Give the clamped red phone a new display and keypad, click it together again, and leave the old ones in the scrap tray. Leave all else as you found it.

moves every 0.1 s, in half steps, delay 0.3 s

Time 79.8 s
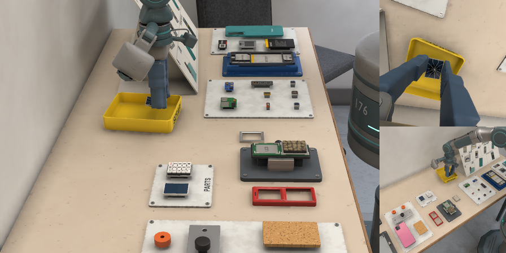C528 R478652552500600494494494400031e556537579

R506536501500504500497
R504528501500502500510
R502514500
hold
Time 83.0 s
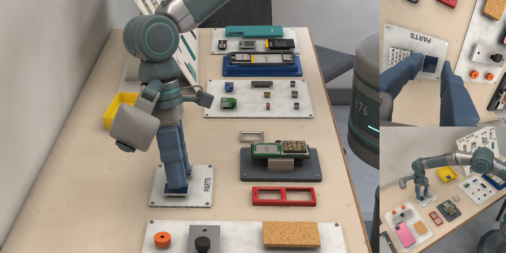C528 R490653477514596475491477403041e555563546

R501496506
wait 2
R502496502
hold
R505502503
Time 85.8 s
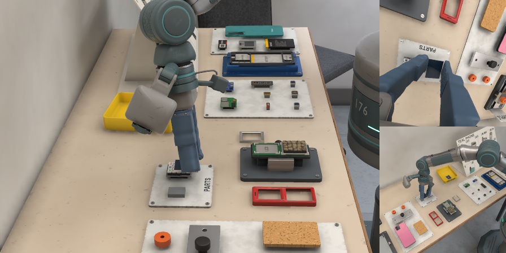C528 R500647483512597477491478403031e564544551

R590498553509500502500
R588498552507500503500
R571502543505500503500
R553506531504500501500
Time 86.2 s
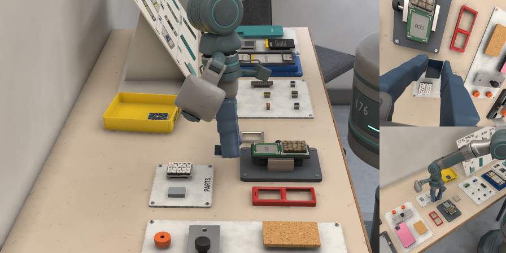C528 R519647494509598482491482402031e576529556

R528506517
R509500506
hold
hold
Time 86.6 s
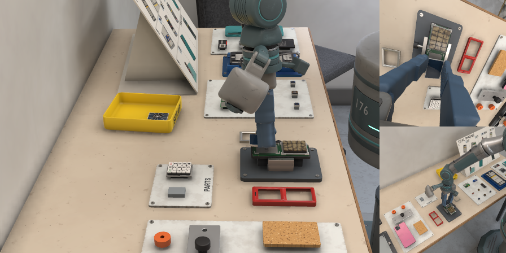C528 R532649502506599485491485401031e583523559

hold
R500504502
R500512502
R502514502
R502512500
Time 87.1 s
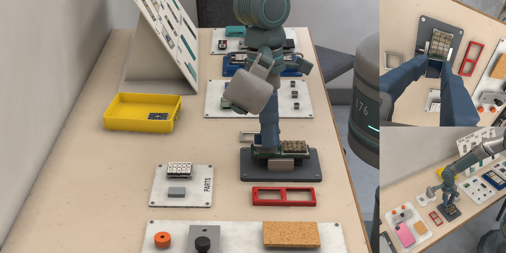C528 R533649502507599485491486401031e583523559

R504506497
R505502495
R509502492
R509502492
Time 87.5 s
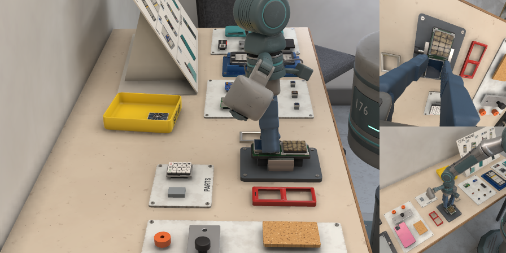C528 R533652502507599485491486401032e582524558

R507500495499500496500
R505500495497500494500
R505500495497500494500
R505500495497500496510
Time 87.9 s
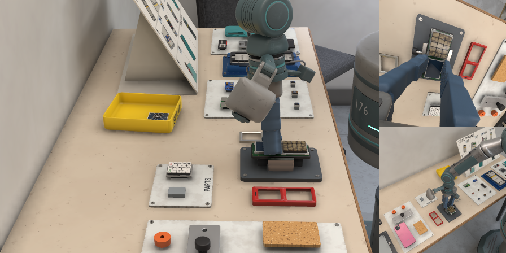C528 R534652501507599485492486401032e582525557

R505500495500500498508
hold
hold
R500498502498502500500
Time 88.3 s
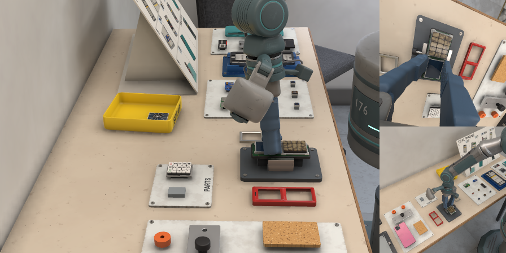C528 R534652501510598484492485401036e581525557

hold
hold
hold
hold
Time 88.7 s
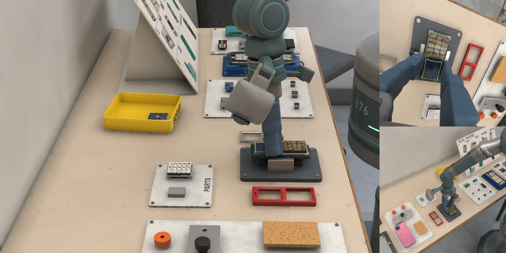C528 R534652500510598484491485402040e581525557

R500480510500500500507
R496464525
R487468555500498498500
R481486585501496496500
R477502599503498493500
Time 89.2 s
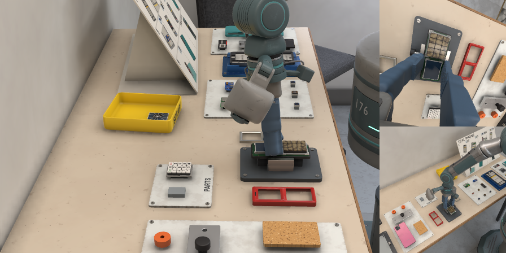C528 R534650502510598484491485402040e582523559

R477512597503498495500
R485532571502498498500
R492546542
R498534516
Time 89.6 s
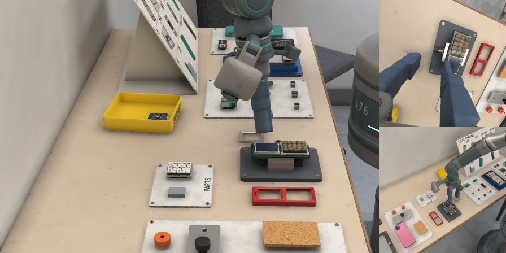C528 R529648519513598485492486401047e579521568

hold
hold
hold
hold
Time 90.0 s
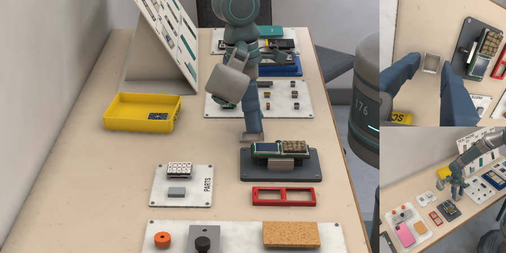C528 R528656527514598486493487401047e576523569

hold
R500498500
hold
R500498500
R502498500
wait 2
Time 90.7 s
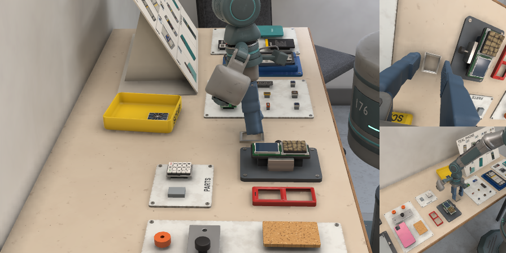C528 R527656527514598486493487401047e575524568

R500512502
R501526504
R503530504
R503524504500500500489
R501512504
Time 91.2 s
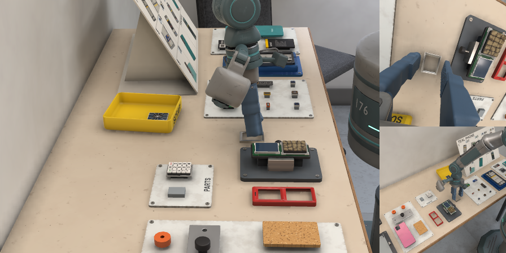C528 R527659527514598486492487401047e574525568

R501506506
hold
R502502498
R502486498
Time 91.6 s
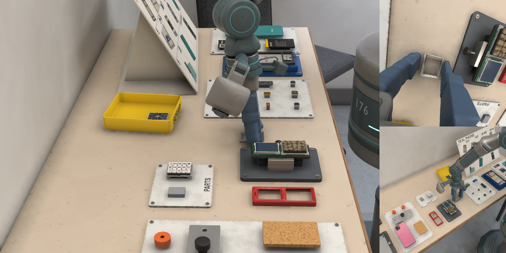C528 R527661528514598487492488401038e573526567

R502470498
R502472500
R502486502
hold
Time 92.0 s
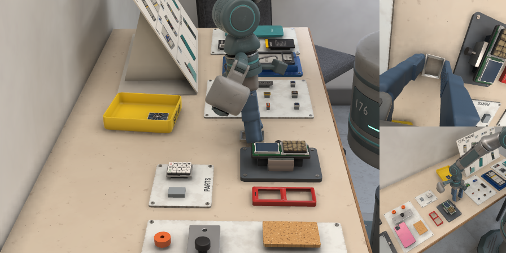C528 R527659528514598487492488401038e574525568

hold
R501468496
R504442483
R511446452
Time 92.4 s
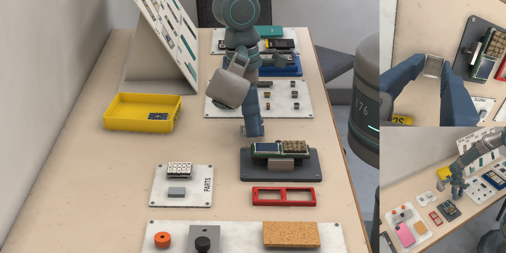C528 R528657528514598486492487401038e575524568

R517472421
R518488402
R519494404
R516502429
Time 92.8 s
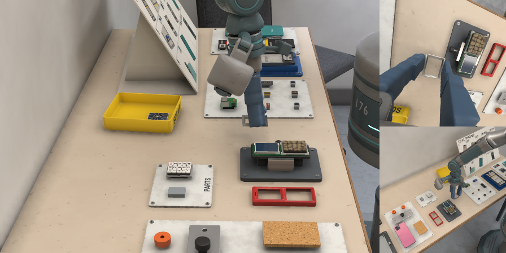C528 R529648518514598486492487401038e579522566

R510510456
R505516479
R501518496
R500510502
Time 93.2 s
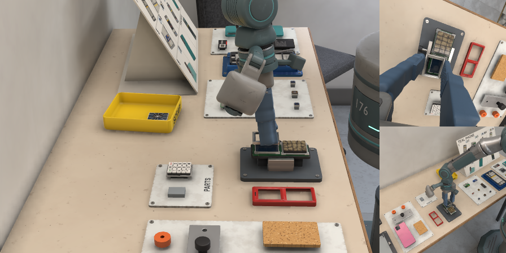C528 R532649502514598487493488401038e580526558

R503502504
hold
hold
R502500502500500500505
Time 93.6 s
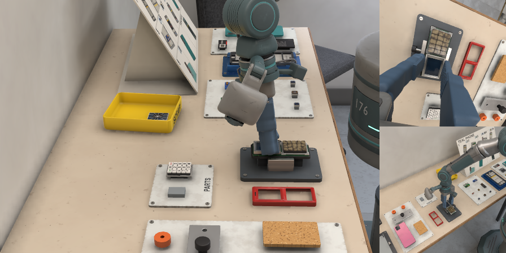C528 R532652501514598486492487401038e579527556

hold
hold
R500498502
R500494502
R500488502
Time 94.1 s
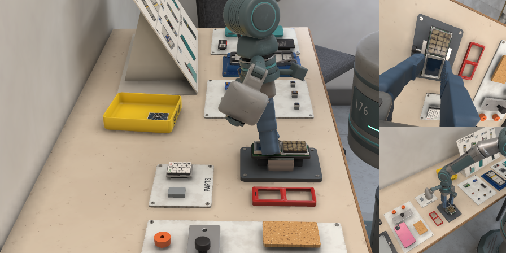C528 R533652501514598487493487401043e579527556

R500482500500500500484
R496486503501500508500
R495494507502500516500
R495498509501500520500
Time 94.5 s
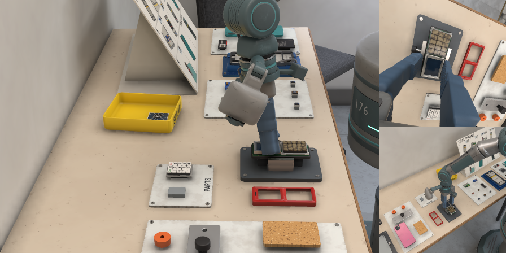C528 R532650501514598486493487401043e580526557

R495498507501500520500
R495498505502500512500
hold
R500506502
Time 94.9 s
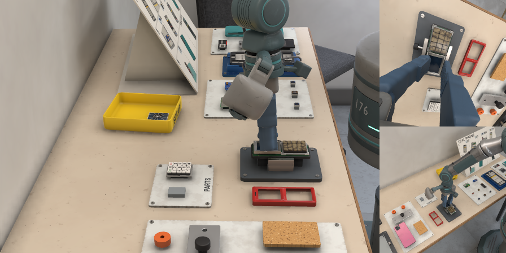C528 R531650502501599487494487401027e584523558

R503512504
hold
hold
hold
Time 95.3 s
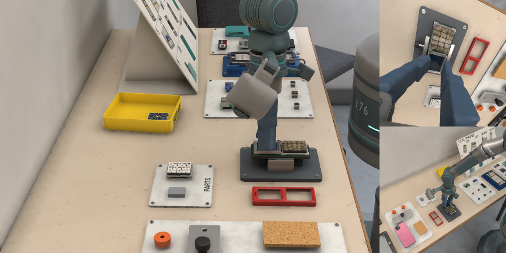C528 R531651502500599488494488401027e583524557

R500510502
R500518502
R501526504
R503532504
hold
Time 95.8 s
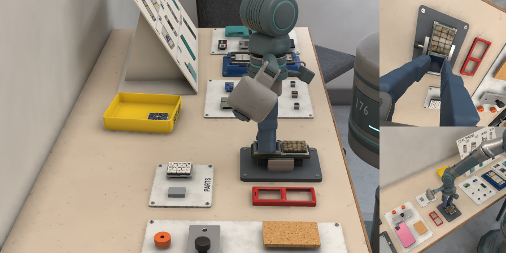C528 R531652502499599488494488401027e583524557

R503530504
R503518504
R503504504
R503500504
hold
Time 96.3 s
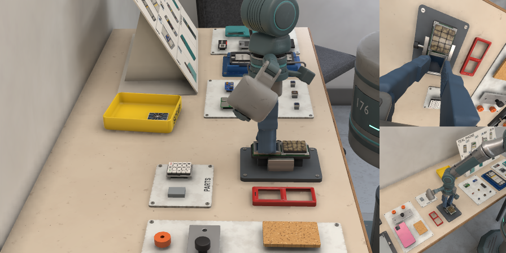C528 R531652502499599487494487401027e583524557

hold
R507484503500500500519
R514470502
R536468497498500500500
R556480494496500501500
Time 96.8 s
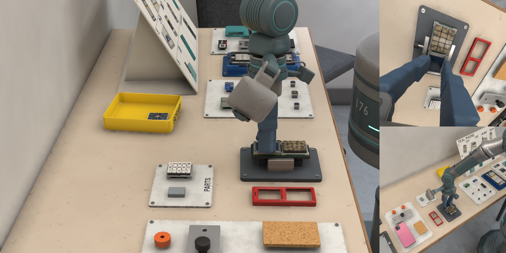C528 R531651502500599488494488401027e584523557

R555488492
R545492493498500500500
R526494498
hold
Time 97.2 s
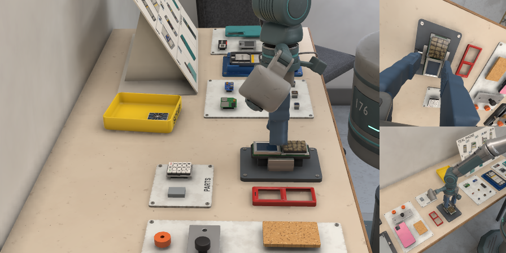C528 R539646501499599486494486401046e591518559

hold
hold
hold
hold
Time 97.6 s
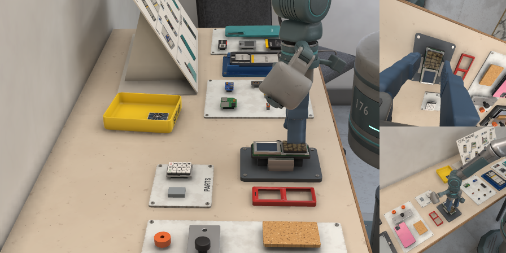C528 R544646500499599486494486401046e593517560

hold
R501498504
hold
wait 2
R502510502
